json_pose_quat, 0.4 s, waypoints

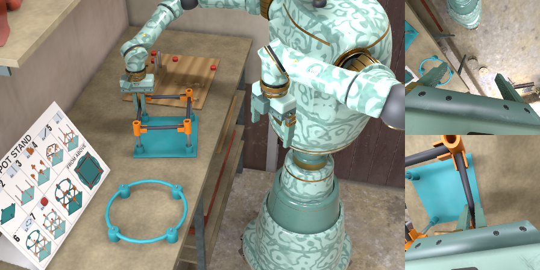R 520 -302 120, 5 10 -99, 93 -38 1, 11. L 311 252 380, 1 0 -100, -23 97 0, 110. Base. Camera 806 1110 1228, -26 -71 -66, -93 37 -4
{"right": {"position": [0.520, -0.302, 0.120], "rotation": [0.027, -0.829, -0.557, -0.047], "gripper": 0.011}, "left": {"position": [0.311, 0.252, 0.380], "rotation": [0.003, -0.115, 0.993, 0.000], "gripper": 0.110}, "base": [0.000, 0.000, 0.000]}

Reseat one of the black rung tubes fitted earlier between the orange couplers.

{"right": {"position": [0.523, -0.294, 0.112], "rotation": [0.029, -0.827, -0.560, -0.046], "gripper": 0.000}, "left": {"position": [0.313, 0.253, 0.379], "rotation": [0.002, -0.115, 0.993, 0.000]}}
